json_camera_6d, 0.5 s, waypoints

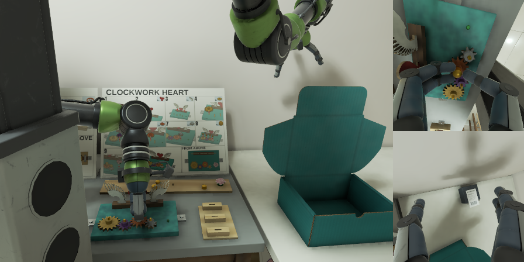R 352 -224 1011, 32 61 73, 94 -30 -16, 126, tips 0 -75 146, 12 74 147, -12 74 147. L -139 208 699, -3 94 34, 21 33 -92, 12, tips 0 16 129, 12 -13 130, -12 -13 131. Base. Camera 463, 3 -94 -33
{"right": {"position": [0.352, -0.224, 1.011], "rotation": [-0.126, -0.732, 0.670, 0.940, -0.304, -0.156], "gripper": 0.126, "thumb": [0.000, -0.075, 0.146], "index": [0.012, 0.074, 0.147], "middle": [-0.012, 0.074, 0.147]}, "left": {"position": [-0.139, 0.208, 0.699], "rotation": [0.977, -0.043, 0.210, 0.212, 0.335, -0.918], "gripper": 0.012, "thumb": [0.000, 0.016, 0.129], "index": [0.012, -0.013, 0.130], "middle": [-0.012, -0.013, 0.131]}, "base": [0.000, 0.000, 0.000]}

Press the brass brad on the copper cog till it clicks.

{"right": {"position": [0.352, -0.224, 1.011], "rotation": [-0.126, -0.732, 0.670, 0.939, -0.305, -0.156], "gripper": 0.126, "thumb": [0.000, -0.075, 0.146], "index": [0.012, 0.074, 0.147], "middle": [-0.012, 0.074, 0.147]}, "left": {"position": [-0.138, 0.191, 0.695], "rotation": [0.977, -0.043, 0.209, 0.212, 0.334, -0.918], "gripper": 0.014, "thumb": [0.000, 0.016, 0.129], "index": [0.012, -0.015, 0.130], "middle": [-0.012, -0.015, 0.131]}, "base": [0.000, 0.000, 0.000]}
